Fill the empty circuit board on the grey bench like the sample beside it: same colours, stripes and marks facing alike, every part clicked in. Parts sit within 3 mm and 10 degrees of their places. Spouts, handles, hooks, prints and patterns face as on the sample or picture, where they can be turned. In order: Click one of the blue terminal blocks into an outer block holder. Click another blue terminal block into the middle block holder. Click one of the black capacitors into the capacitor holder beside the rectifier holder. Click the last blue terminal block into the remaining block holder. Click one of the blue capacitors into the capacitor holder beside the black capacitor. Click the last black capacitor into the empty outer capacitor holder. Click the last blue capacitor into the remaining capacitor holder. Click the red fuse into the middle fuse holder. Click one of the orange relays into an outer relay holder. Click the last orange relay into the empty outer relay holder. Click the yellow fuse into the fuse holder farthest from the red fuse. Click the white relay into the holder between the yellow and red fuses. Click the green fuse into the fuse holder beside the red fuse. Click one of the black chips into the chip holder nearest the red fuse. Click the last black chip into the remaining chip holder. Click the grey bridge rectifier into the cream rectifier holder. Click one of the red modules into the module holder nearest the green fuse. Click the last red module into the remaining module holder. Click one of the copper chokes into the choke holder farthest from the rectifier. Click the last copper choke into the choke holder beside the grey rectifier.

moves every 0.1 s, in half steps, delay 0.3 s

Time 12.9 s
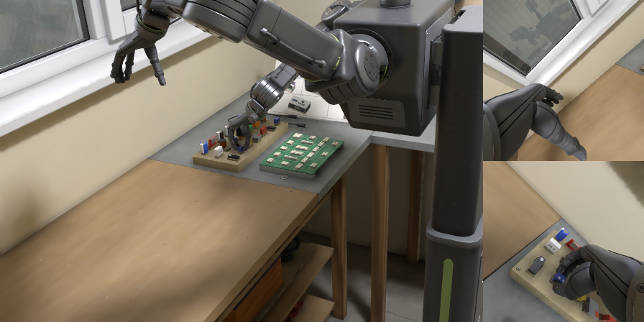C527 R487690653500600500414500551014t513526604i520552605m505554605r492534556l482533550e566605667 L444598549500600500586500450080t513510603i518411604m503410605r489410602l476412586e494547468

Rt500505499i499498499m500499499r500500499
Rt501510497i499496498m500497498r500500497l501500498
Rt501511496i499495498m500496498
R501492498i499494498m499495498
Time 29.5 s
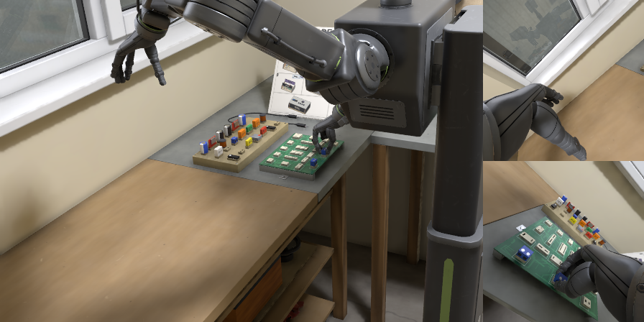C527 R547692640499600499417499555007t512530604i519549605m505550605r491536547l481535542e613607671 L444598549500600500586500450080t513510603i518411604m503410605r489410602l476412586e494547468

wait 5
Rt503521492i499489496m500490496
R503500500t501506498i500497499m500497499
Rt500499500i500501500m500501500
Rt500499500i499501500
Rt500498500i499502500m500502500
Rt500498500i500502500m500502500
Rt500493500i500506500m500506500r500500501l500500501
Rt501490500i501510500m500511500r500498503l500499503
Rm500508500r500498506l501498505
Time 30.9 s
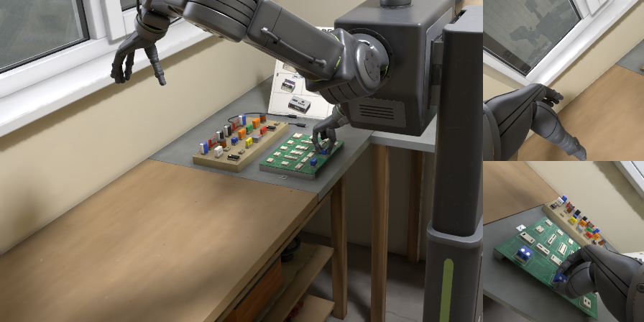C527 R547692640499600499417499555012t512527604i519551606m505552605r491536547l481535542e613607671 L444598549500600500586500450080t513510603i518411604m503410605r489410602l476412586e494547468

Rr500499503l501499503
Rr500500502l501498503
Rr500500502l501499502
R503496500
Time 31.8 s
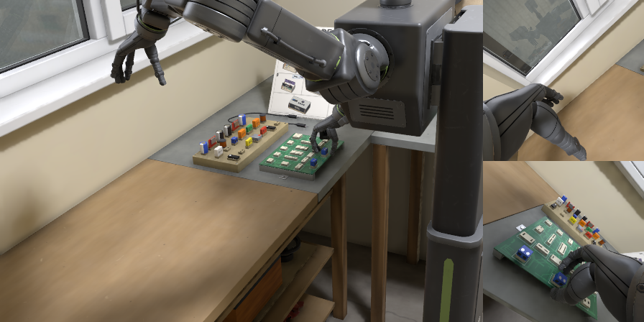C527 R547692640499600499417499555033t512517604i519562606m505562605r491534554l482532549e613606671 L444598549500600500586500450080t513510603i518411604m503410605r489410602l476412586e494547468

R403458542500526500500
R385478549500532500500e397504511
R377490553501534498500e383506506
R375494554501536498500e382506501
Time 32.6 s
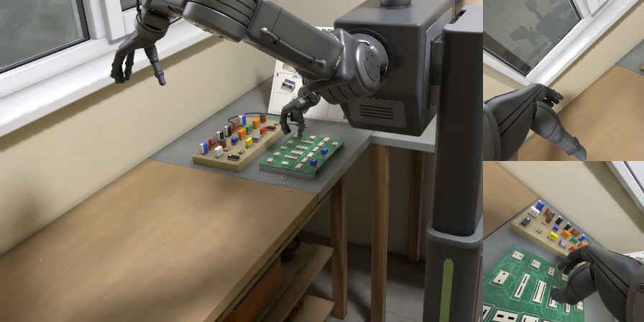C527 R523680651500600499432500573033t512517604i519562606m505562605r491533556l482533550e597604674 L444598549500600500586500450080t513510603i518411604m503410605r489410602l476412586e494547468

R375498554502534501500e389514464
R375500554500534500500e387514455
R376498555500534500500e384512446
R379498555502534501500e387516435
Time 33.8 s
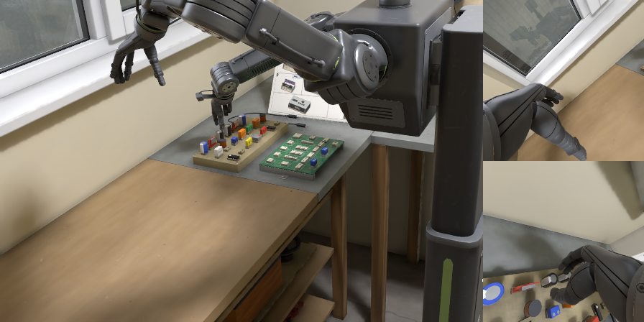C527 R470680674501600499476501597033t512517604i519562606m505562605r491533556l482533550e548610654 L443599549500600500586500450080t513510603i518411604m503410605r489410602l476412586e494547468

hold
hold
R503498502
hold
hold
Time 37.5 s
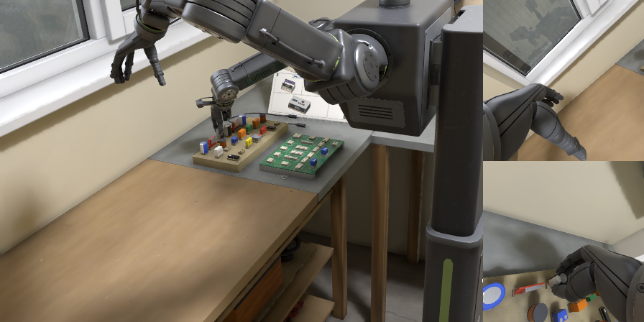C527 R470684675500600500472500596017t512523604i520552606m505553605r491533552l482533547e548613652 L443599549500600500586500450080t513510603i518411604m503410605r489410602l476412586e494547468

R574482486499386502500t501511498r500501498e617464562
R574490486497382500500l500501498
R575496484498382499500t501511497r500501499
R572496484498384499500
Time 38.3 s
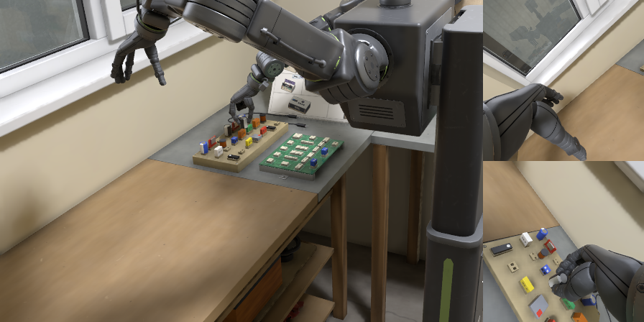C527 R491677671503600500401503515017t512523604i520552606m505553605r492535548l482534543e579600672 L444598549500600500586500450080t513510603i518411604m503410605r489410602l476412586e494547468

R566494485497384505500
R569496485497382505500e502524497
R569498485495380504500
R569500485496380502500
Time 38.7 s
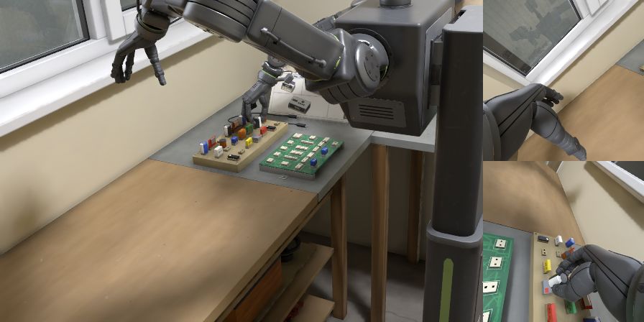C527 R501677670502600502409503458017t512523604i520552606m505553605r492535547l482535543e587602673 L444598549500600500586500450080t513510603i518411604m503410605r489410602l476412586e494547468

R569506485497380500500
R571514486497384500500e460508491
R569530485498388499500e452496491
R562540487498400499500e445486491
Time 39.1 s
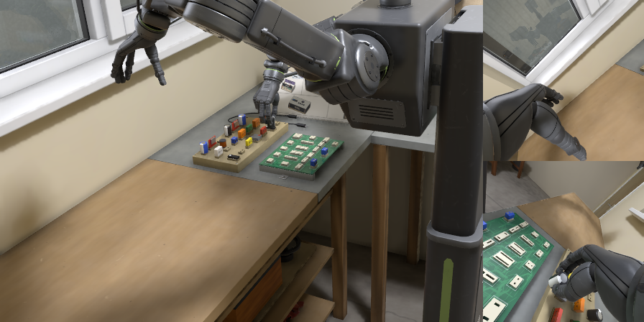C527 R511677668500600501453501412017t512523604i520552606m505553605r492536547l482535543e587605673 L444598549500600500586500450080t513510603i518411604m503410605r489410602l476412586e494547468

R546546490498426499500e446488489
R528542495500454500500e458494490
R514528498501476498500
hold
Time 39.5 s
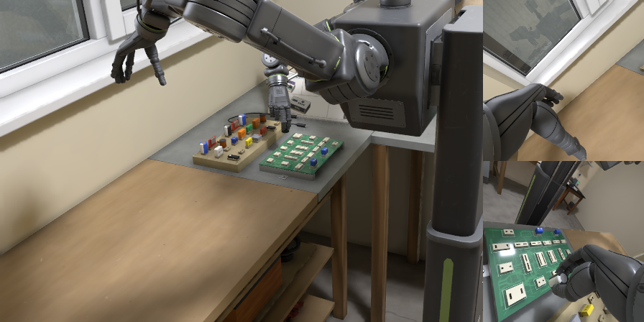C527 R522682666499600500510500400017t512523604i520552606m505553605r492536547l482535543e581605672 L444598549500600500586500450080t513510603i518411604m503410605r489410602l476412586e494547468

R503504500
hold
hold
R503504500500502500500
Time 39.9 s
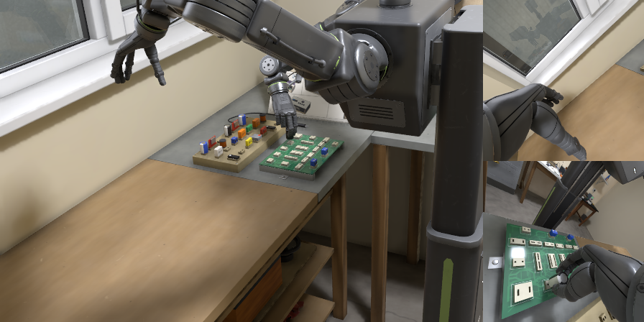C527 R524686665500600500525500403017t512523604i520552606m505553605r492536547l482535543e576604671 L444598549500600500586500450080t513510603i518411604m503410605r489410602l476412586e494547468

R503508500501504498500
R501510498
R501510498
R501508498500502500500
R503508500
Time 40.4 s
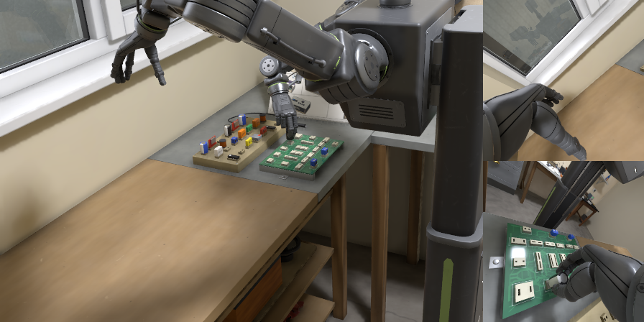C527 R524687665500600500524500403017t512523604i520552606m505553605r492536547l482535543e576605670 L444598549500600500586500450080t513510603i518411604m503410605r489410602l476412586e494547468

hold
hold
Rt502510497r500501499
hold
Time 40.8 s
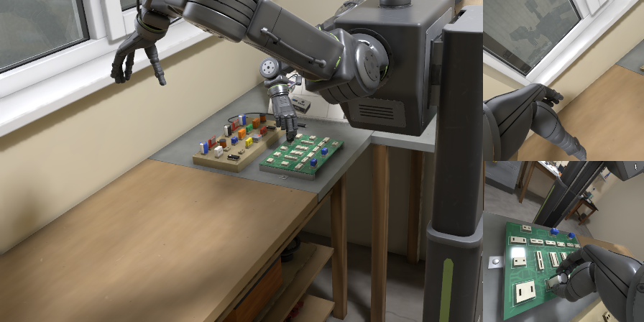C527 R524688665501600501523500403016t512523604i520552606m505553605r492536547l482535543e576606670 L444598549500600500586500450080t513510603i518411604m503410605r489410602l476412586e494547468

hold
R503512500t502517495i498490497m500493497r500500501
R503520500t503526490i497485494m499488494
R501526498t504528489i497484494m499487494
R500528500
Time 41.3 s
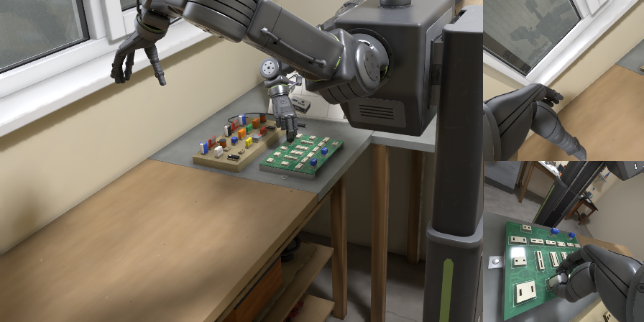C527 R524688665501600501523500403016t513523604i520552606m505553605r492536547l481535543e576606670 L444598549500600500586500450080t513510603i518411604m503410605r489410602l476412586e494547468

R502526501r500500499
Rt503528489
R502512501
R502502501
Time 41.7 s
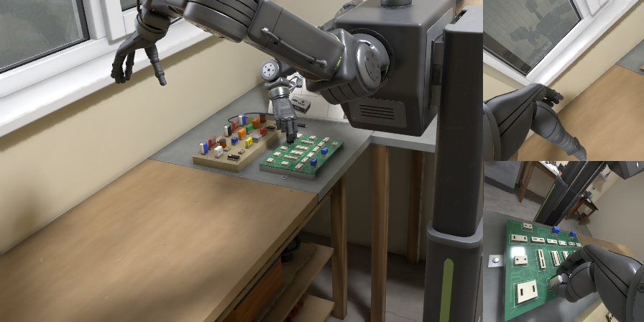C527 R524690665501600501523500403015t512524604i519551605m504552604r492536548l481535543e575607670 L444598549500600500586500450080t513510603i518411604m503410605r489410602l476412586e494547468

R502500501
hold
hold
R501502498
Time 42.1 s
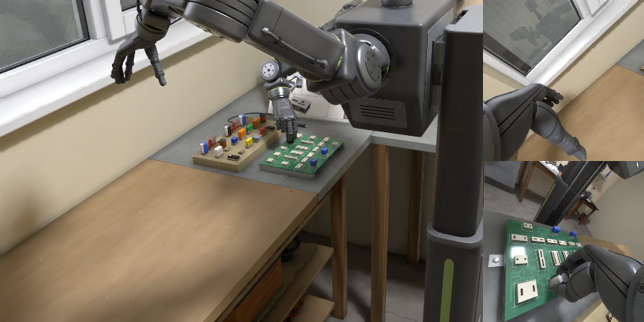C527 R524690665501600501523501403015t512524604i519551605m504552604r492536547l481535543e575607670 L444599549500600500586500450080t513510603i518411604m503410605r489410602l476412586e494547468

hold
hold
R503500500
hold
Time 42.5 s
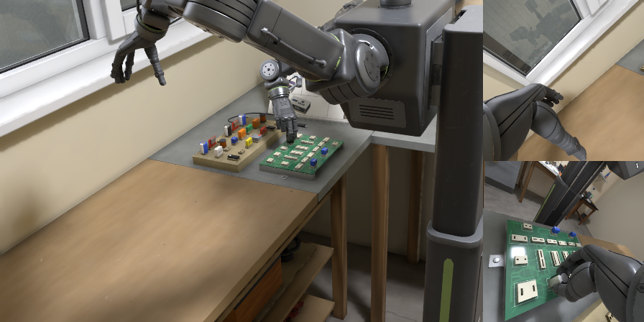C527 R524690665501600501523500403015t512524604i519552606m504552605r492536547l481535543e575607670 L444598549500600500586500450080t513510603i518411604m503410605r489410602l476412586e494547468

hold
hold
R503498500
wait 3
Rt504526490
R501500498t502513496i499492497m500494497
R501502498t500499500i500501500m500500501
Rm500501500
Rt500499500i500502500m500502500
Rt500499500i500502500m500502500
Rt500497500i500503500m500504500
Rt501494500i500507500m500506500r500500501l500500502
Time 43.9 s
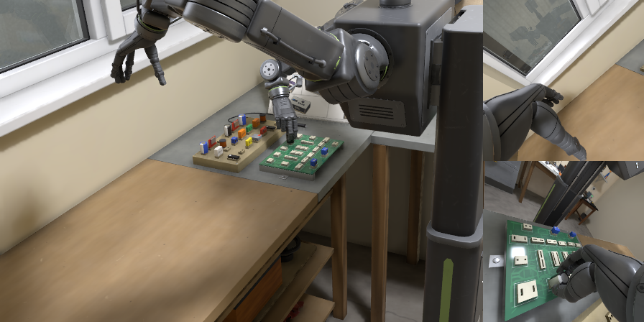C527 R524690665501600501523500403019t512522604i519554606m504554605r492536547l481535543e575607670 L444598549500600500586500450080t513510603i518411604m503410605r489410602l476412586e494547468

Rt501496500m501505500r500498505l501498504
Rt501498500r500499504l501497504
Ri501501499r500497504l500498504
R501496498r500498503l500500502
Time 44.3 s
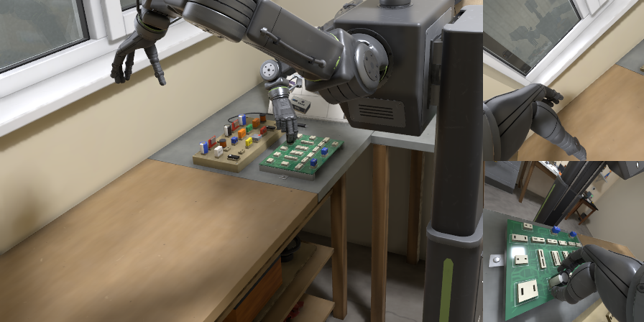C527 R524690665501600501523500403028t512518604i519559606m504559605r492536547l481535544e575607670 L444598549500600500586500450080t513510603i518411604m503410605r489410602l476412586e494547468

R501490498l500500502
R501476498r500500502
R501460498t500501500e500470507
R503458500l500500501e497468508
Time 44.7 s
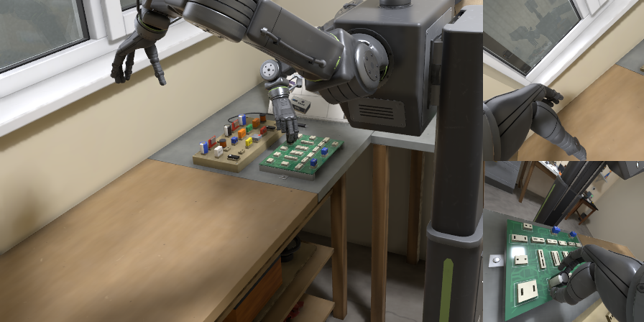C527 R524690665501600501523500403030t513517604i520561605m505561605r492533553l482533548e575607670 L444598549500600500586500450080t513510603i518411604m503410605r489410602l476412586e494547468

Rr500501501
hold
hold
hold
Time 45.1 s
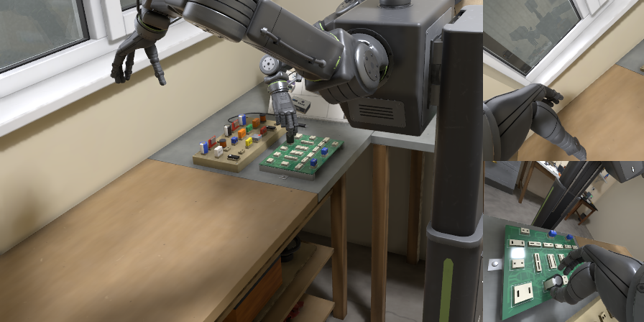C527 R524685665501600501523501403030t513518604i520561605m505561605r492533554l482533550e576603671 L444598549500600500586500450080t513510603i518411604m503410605r489410602l476412586e494547468

R501498498
R501498498500500500500
hold
R500498497
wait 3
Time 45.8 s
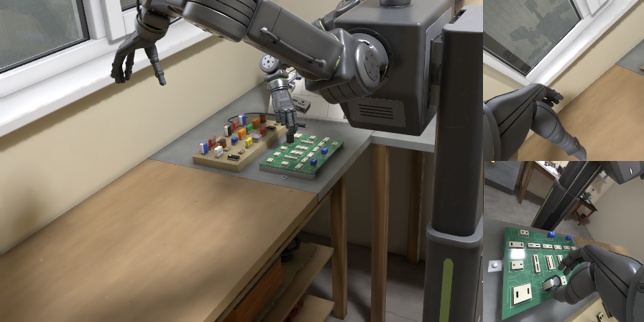C527 R524684665501600500523500403030t513518604i520561605m505561605r492534555l482533550e576602671 L444598549500600500586500450080t513510603i518411604m503410605r489410602l476412586e494547468

R503496500i500501500
R501486498500502500500t500501500i500499500m500499500
R497476498500510500500t500507499i499497500m500497499
R481478499504534501500t500501500i500499500m500498500
R463484501507560500500t500502500
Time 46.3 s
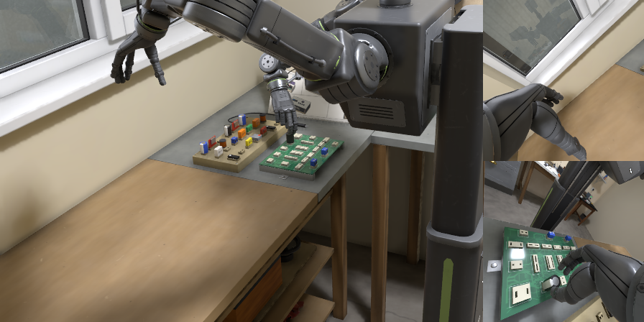C527 R524683665501600500523500403030t513518604i520561605m505561605r492534555l482533550e576602671 L444598549500600500586500450080t513510603i518411604m503410605r489410602l476412586e494547468

R449492503509584501500t501511497i500495499m500494498r500500499l501500499e515494506
R440496502509596501500t500500501i500499500m500499500r500500501l501500500e511488505
R436498501507600500500t500503500i500499500m500498500r499500500
R434498503506602499500t501510497i499495499m500495499r500500498l500500499
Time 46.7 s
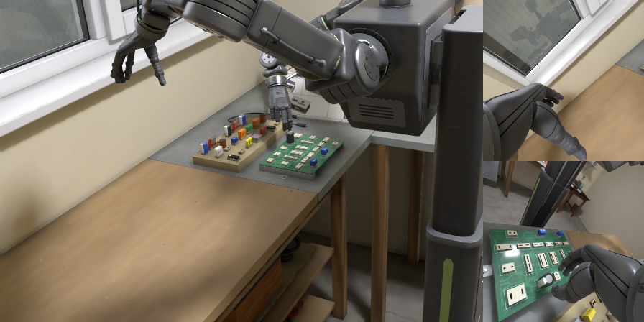C527 R520681666501600503503503400025t513522604i520560605m505558605r492534555l482533550e578600672 L444598549500600500586500450080t513510603i518411604m503410605r489410602l476412586e494547468

R434498503506604499500t500497501i500500501m500501501r500500501l500500501
R435498506503604500500t499494501r500500501
R435498506502604501500l500500501
R435498506500604503500
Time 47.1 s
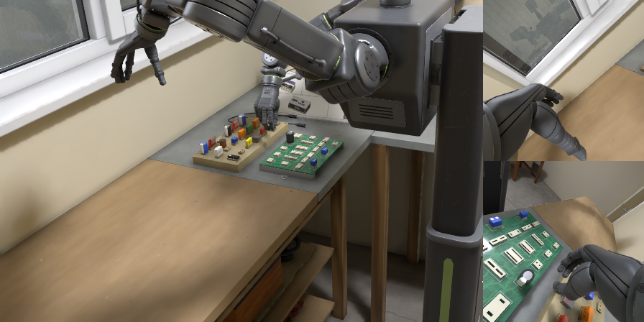C527 R510680666505600506451507413011t514530602i519555604m505553604r492534554l482533549e580599672 L444598549500600500586500450080t513510603i518411604m503410605r489410602l476412586e494547468

R436496504501604506500e470472494
R437496503500602507500e461470490
R441496500500596507500e460480487
R442496499499588509500e462498488 Le496504502
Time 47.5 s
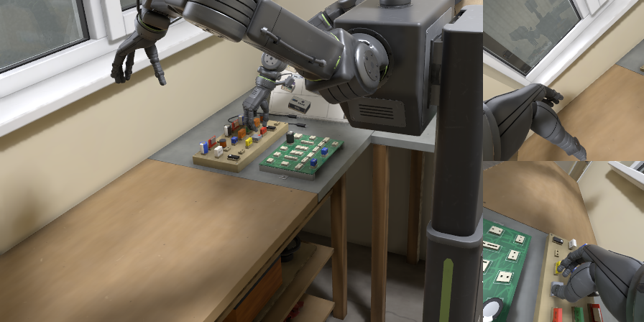C527 R500681668509600503412509453023t512522604i520557606m505557605r492534556l482533550e578596672 L444598549500600500586500450080t513510603i518411604m503410605r489410602l476412586e494547468

R444498500500586510500e469524488
R443500502504588512500e469538485
R446506504505584513500
R458512505506568512500
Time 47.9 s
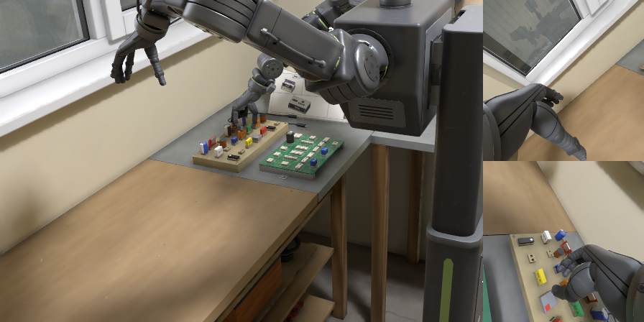C527 R491681668507600499400507503023t512522604i520557606m505557605r492534556l482533550e573592671 L444598549500600500586500450080t513510603i518411604m503410605r489410602l476412586e494547468

R472514502504546508500
R486512502
hold
R500502500502504501500
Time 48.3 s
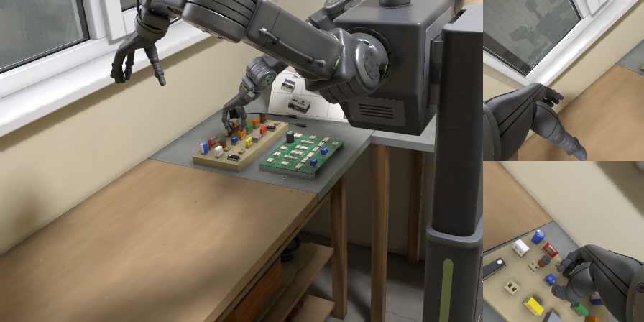C527 R482682669501600499410502544023t512522604i520557606m505557605r492534556l482533550e568598669 L444598549500600500586500450080t513510603i518411604m503410605r489410602l476412586e494547468

hold
hold
hold
R503508500
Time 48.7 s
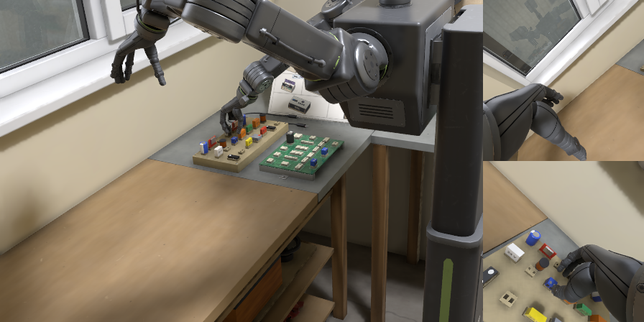C527 R481683669500600500414500550023t512522604i520557606m505557605r492534556l482533550e566601668 L444598549500600500586500450080t513510603i518411604m503410605r489410602l476412586e494547468

R503518500
R503526500
R503530500
R501528498
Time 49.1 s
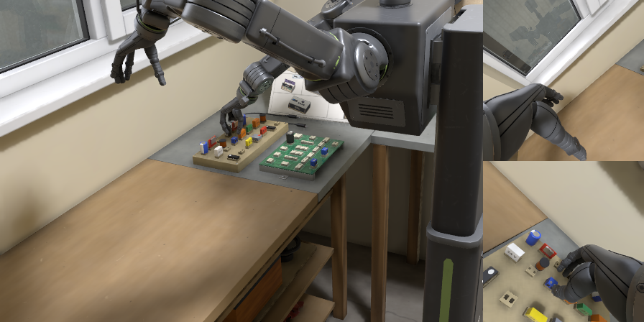C527 R481684669500600500414500551023t512522604i520557606m505557605r492534556l482533550e566601667 L444598549500600500586500450080t513510603i518411604m503410605r489410602l476412586e494547468

R501522498
R503512500500502500500
R503506500
hold
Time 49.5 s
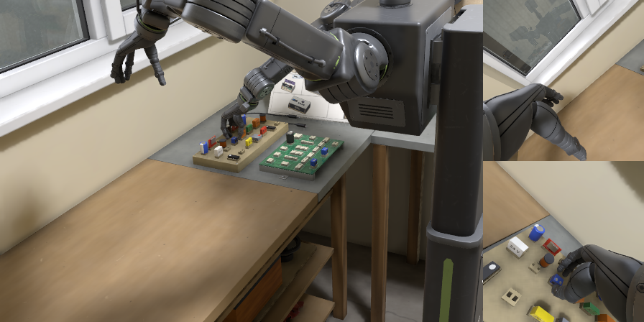C527 R481688669500600500414500551023t512522604i520557606m505557605r492534556l482533550e565604666 L444598549500600500586500450080t513510603i518411604m503410605r489410602l476412586e494547468

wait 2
Rt500505500i500494500m500495500
hold
Rt500505500i500494500m500495500
Rt500504500i500494500m500495500
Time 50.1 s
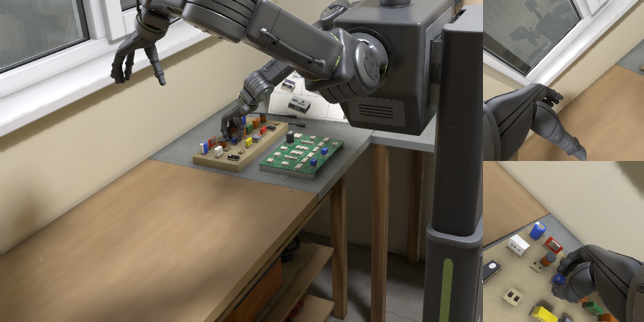C527 R481690669500600500414500551023t512522604i520557606m505557605r492534556l482533550e565605666 L444598549500600500586500450080t513510603i518411604m503410605r489410602l476412586e494547468

Rt500504500i500494500m500495500
Rt500499500m500494500
Rt501504499i499497499m500498499
Rt501510497i499496498m500497498r500500498l500500498
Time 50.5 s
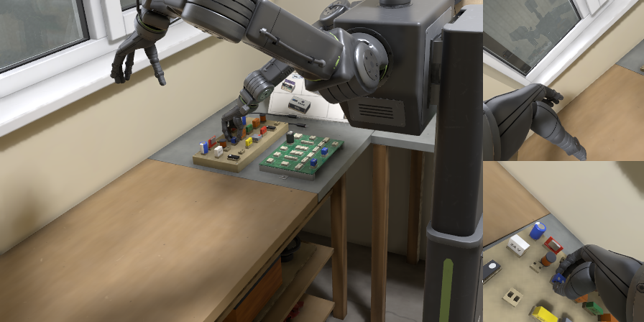C527 R481690669500600500414500551012t512527604i520551606m505551606r492534556l482533550e565605666 L444598549500600500586500450080t513510603i518411604m503410605r489410602l476412586e494547468

Rt501513496i499495497m500497497l501500498
Ri499495498r500500497l501500498
R503490500i499493498m500494498l501500498
R503476500r500500498
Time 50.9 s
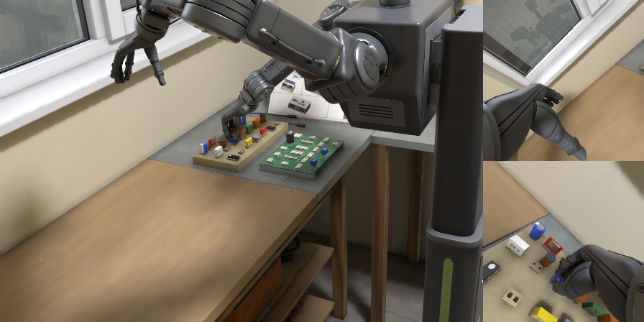C527 R481690669500600500414500551010t513526605i520549606m505549606r492534555l482533550e565605666 L444598549500600500586500450080t513510603i518411604m503410605r489410602l476412586e494547468

R517454497r500500498l500500498
R545434492e547456528
R580434487m499494497r500500498l500500498e577456537
R613450481e600462538
